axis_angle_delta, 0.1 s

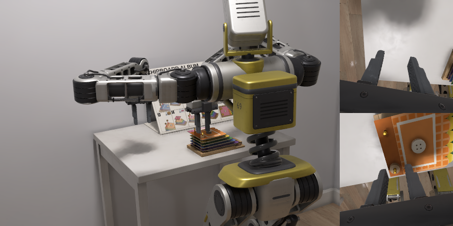R 248 83 99, 0 0 -100, 15 -99 0, 29. L 324 297 144, 1 0 -100, 0 -100 0, 40. Base. Camera -1269 672 653, 92 -28 -29, -31 -95 -5

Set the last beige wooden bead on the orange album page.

right position: 1.4 -2.3 1.4; rotation: -0.04 0.00 -1.00 0.8
left position: 0.0 0.0 0.0
base: 0.0 0.0 0.0
